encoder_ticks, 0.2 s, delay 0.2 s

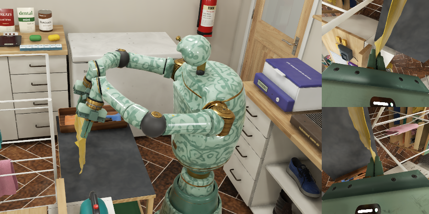R joints 105 21 -82 84 113 -117 10, 595 -102 264, 37 -7 -93, 93 2 37, 2. L joints 108 18 -88 81 116 -123 16, 597 117 261, 35 24 -91, -93 -1 -36, 2. Torso joints 318. Base. Camera 712 1372 1132, -28 -82 -50, -96 28 8
3240,2289,1119,3005,3335,722,2158,2,3278,2252,1047,2966,3373,647,2225,2,318,0,0,2048

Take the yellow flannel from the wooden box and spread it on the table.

3239,2287,1120,3000,3332,723,2154,0,3277,2250,1048,2963,3368,648,2223,0,318,0,0,2048
